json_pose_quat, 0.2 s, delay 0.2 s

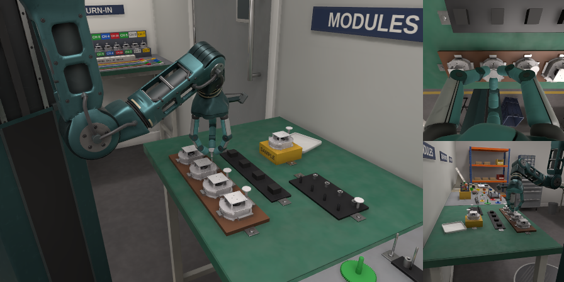R 193 285 80, 0 0 -100, 34 -94 0, 16, tips 0 -16 152, 14 8 152, -14 8 153. Base. Camera 503 -364 429, -39 82 -42, 91 42 -2
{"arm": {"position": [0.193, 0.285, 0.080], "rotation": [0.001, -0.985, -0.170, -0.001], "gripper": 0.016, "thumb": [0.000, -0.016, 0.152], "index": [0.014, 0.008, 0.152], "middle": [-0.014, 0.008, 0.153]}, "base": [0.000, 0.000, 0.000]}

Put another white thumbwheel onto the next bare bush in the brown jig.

{"arm": {"position": [0.192, 0.287, 0.078], "gripper": 0.001, "thumb": [0.000, -0.012, 0.150], "index": [0.009, 0.006, 0.150], "middle": [-0.008, 0.005, 0.150]}}
